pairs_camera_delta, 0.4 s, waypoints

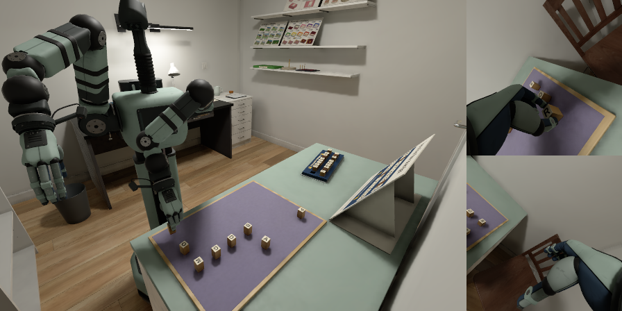R -365 61 461, 1 89 45, 52 38 -76, 81, tips 13 -10 103, 18 89 104, 3 90 105, -11 90 102. L -192 219 680, 2 89 45, -56 -36 75, 7, tips 13 -25 104, 13 -52 105, 6 -37 59, -8 -34 53. Base. Camera 561, -1 -89 -45

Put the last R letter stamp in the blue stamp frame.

R: position x=+0 y=+0 z=+0 rotation rx=-0.1 ry=+0.0 rz=+0.1 | L: position x=+75 y=-47 z=+22 rotation rx=+0.0 ry=-2.0 rz=-1.0 grip=-7 thumb thumb_x=+1 thumb_y=-15 thumb_z=-5 index index_x=+3 index_y=+16 index_z=-5 middle middle_x=+0 middle_y=+0 middle_z=-3 ring ring_x=+0 ring_y=+0 ring_z=-3 | base forward=+0 left=+0 turn_left=+0.0
